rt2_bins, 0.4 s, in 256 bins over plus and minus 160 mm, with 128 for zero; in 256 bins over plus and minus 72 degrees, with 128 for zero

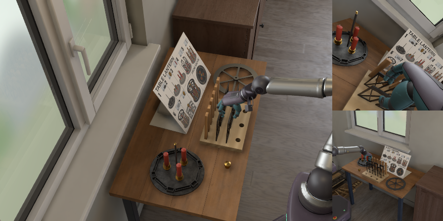R 450 -318 200, 1 1 -100, 100 -4 1, 36, tips 15 21 124, 24 73 126, 6 73 125, -10 40 66, -21 39 60. Base. Camera 315 852 1631, 22 -60 -77, -96 -28 -5

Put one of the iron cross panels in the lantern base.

0 127 128 127 128 128 129 158 128 128 128 128 128 128 128 128 128 128 128 128 128 128 128 128 128 128
